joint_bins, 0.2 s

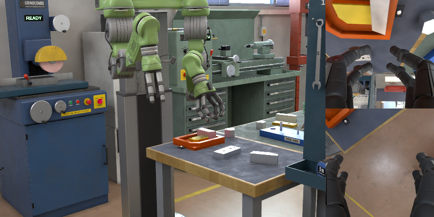R joints 9 0 93 30 110 165 118, 541 -251 232, 9 6 -99, 94 -34 7, 126, tips 18 -74 147, 18 74 147, -18 74 147, -18 -74 147. L joints -34 -13 36 107 106 137 74, 465 49 111, 48 11 -87, -22 98 0, 32, tips 18 25 145, 18 -23 145, -18 -22 145, -18 21 145. Torso joints 732. Base. Camera 1880 -886 476, -88 44 -19, 45 89 -3

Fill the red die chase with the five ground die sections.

128 127 129 128 128 128 128 255 128 128 128 128 128 128 128 128 128 128 128 128 151 141 131 115 137 132 112 82 128 129 129 128 126 129 128 124 129 128 132 129 128 128 128 128
